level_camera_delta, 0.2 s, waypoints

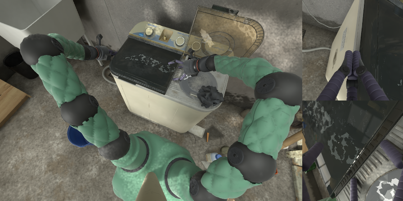R 137 672 517, -70 64 31, 65 38 66, 102. L -245 697 678, 48 63 61, 73 -67 12, 2. Camera 1459, 0 91 42, 100 0 0

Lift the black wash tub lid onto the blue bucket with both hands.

R486502504499500499500 L512498494500499500498
